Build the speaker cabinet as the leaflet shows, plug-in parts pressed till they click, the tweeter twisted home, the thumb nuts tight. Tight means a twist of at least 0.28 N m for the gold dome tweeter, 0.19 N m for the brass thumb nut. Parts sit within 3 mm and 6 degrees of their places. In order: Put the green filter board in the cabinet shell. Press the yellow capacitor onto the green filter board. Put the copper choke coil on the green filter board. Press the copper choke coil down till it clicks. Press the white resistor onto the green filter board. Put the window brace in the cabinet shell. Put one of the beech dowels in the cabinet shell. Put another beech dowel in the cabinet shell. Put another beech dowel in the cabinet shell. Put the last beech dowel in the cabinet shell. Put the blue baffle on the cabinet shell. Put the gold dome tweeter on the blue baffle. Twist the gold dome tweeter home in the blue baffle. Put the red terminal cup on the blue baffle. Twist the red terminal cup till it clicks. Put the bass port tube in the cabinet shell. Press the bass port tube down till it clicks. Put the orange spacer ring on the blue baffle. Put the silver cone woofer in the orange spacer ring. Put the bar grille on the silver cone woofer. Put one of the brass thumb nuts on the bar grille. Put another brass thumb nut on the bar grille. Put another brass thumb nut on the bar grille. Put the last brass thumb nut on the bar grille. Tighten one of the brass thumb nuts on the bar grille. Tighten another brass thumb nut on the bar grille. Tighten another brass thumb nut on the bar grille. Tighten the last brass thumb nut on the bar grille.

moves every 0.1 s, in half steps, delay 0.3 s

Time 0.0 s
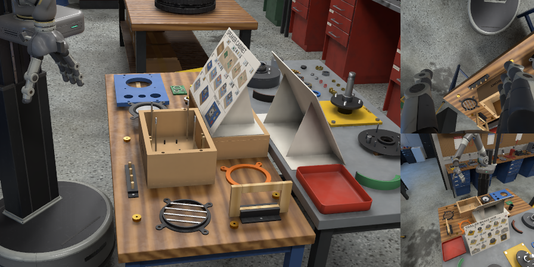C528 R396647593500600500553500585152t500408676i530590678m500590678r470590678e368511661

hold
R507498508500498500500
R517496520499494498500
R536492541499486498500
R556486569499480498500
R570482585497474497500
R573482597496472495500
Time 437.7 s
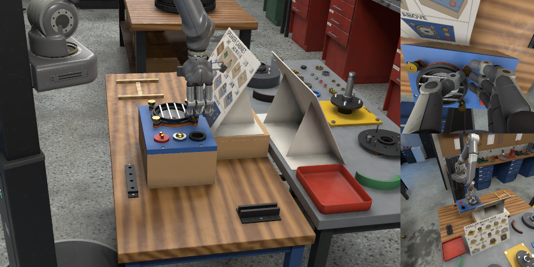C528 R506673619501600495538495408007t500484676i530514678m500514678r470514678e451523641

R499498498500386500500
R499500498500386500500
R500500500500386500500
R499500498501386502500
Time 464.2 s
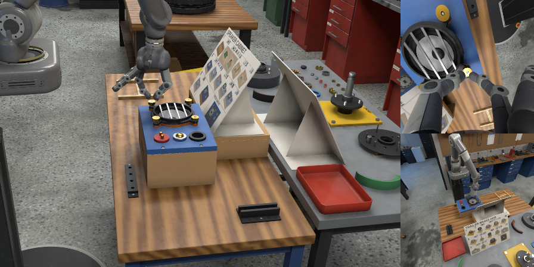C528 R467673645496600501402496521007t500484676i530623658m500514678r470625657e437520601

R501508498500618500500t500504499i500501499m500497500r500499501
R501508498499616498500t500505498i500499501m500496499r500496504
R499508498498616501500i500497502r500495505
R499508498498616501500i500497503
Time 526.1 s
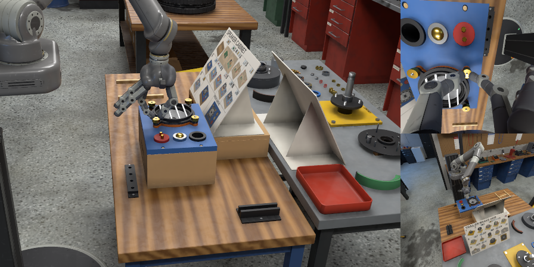C528 R474674612496600499400496493007t500483676i530624657m500514678r470625657e416548666

R500498500500390500500m500493497
R501500502500386500500
R501500502500384500500
R500498500499386498500
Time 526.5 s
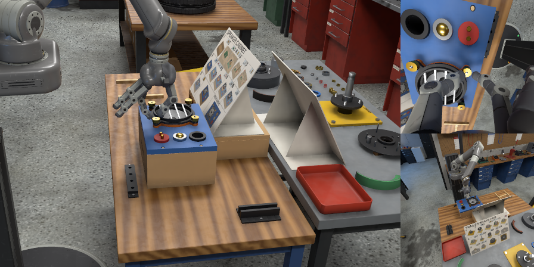C528 R474673613496600499408496462014t500483676i530624657m500520681r470625657e416543662

R498498499500388500500
R498500499500388500500
R500500500500386500500
R500500500500386500500
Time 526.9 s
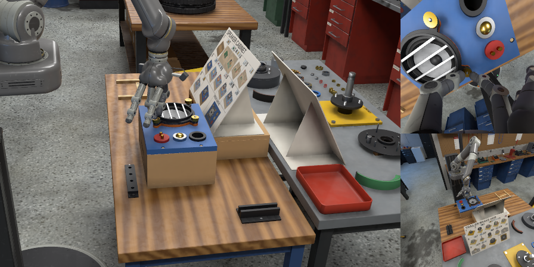C528 R474673613499600496472496404008t500483676i530624657m500515678r470625657e417531651

R498500499500388500500
R498500499500388500500
R499498498500386500500
R499498498500386500500e516482441
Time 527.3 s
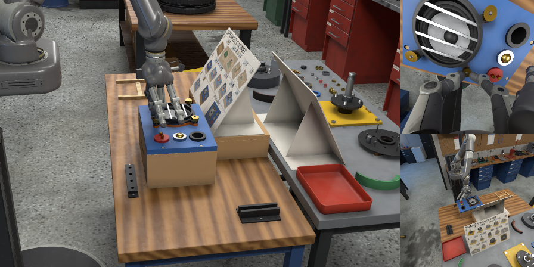C528 R474673613502600496556495417008t500483676i530624657m500515678r470625657e420522637

R499500498500388500500
R500502500501388502500
R502500499501386502500
R501500498500386500500
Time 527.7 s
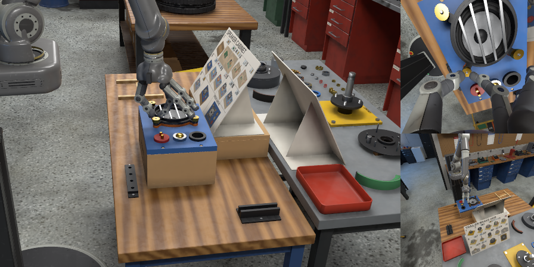C528 R474673612505600499600495491008t500483676i530624657m500515678r470625657e424517623

R499500498500388500500
R500500500500388500500
R502500499501388502500e513502460
R502500499501388502500
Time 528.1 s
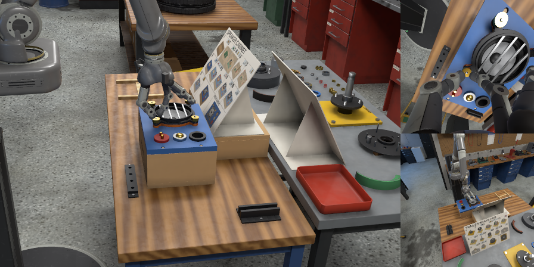C528 R474673613503600502577496563008t500483676i530624657m500515678r470625657e427515610

R502500499500386500500
R502500499500386500500
R500500500500388500500
R500500500500396500500e510506476
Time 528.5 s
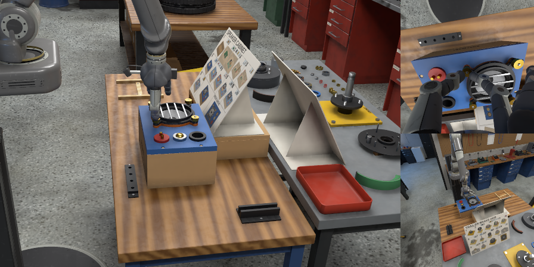C528 R474673612499600504489496599008t500483676i530624657m500515678r470625657e430515601

R500500500500436500500
R501500502500480500500
hold
hold
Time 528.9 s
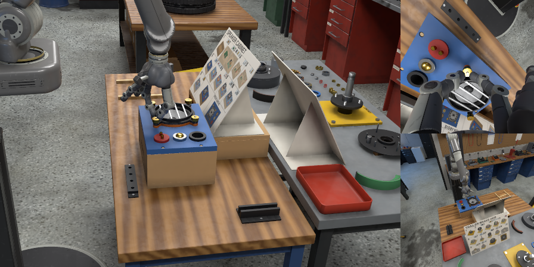C528 R474673612497600502418496557008t500483676i530624657m500515678r470625657e433516594

R500512500
R500522500500508500500
R500516500500550500500
R499510498500594500500t500501500
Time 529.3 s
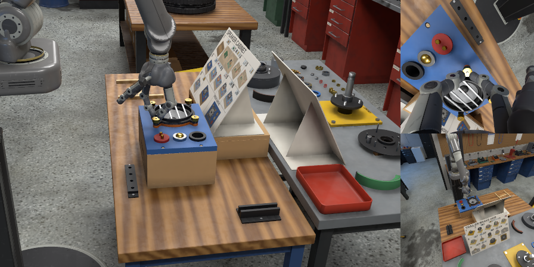C528 R474673612497600502413496549008t500483676i530624657m500515678r470625657e433517593

R499510498500614500500
R499510498500616500500e495500539
R499510498500616500500e494502544
R500510500500618500500e492502544
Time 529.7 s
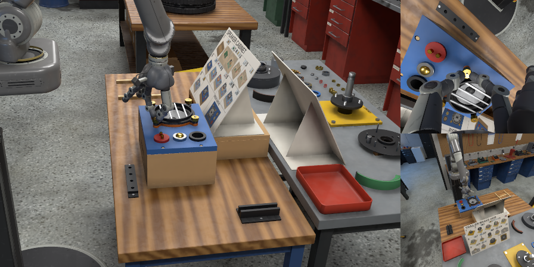C528 R474675613497600503436496577008t500483676i530624657m500514677r470625657e434517596

R498510501500618500500
R498510501498616501500m500500502
R498510501499616502500
R498510501500618500500
